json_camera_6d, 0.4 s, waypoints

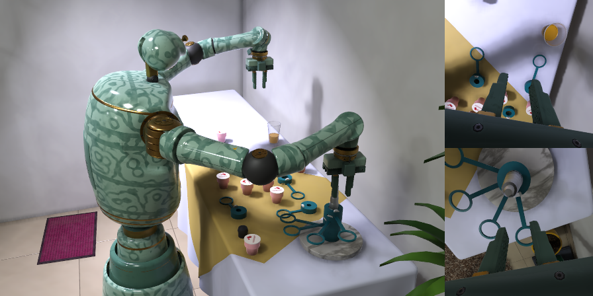R 350 130 1370, 2 90 43, 99 -7 11, 30. L 161 -273 2030, 2 91 42, 98 -10 15, 30. Base. Camera 928, -2 -90 -43
{"right": {"position": [0.350, 0.130, 1.370], "rotation": [-0.126, -0.420, 0.899, 0.992, -0.071, 0.106], "gripper": 0.030}, "left": {"position": [0.161, -0.273, 2.030], "rotation": [-0.181, -0.409, 0.894, 0.983, -0.097, 0.154], "gripper": 0.030}, "base": [0.000, 0.000, 0.000]}

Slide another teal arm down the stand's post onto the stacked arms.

{"right": {"position": [0.331, 0.061, 1.433], "rotation": [-0.102, -0.420, 0.902, 0.995, -0.064, 0.082], "gripper": 0.030}, "left": {"position": [0.161, -0.273, 2.031], "rotation": [-0.182, -0.412, 0.893, 0.983, -0.097, 0.156], "gripper": 0.030}, "base": [0.000, 0.000, 0.000]}
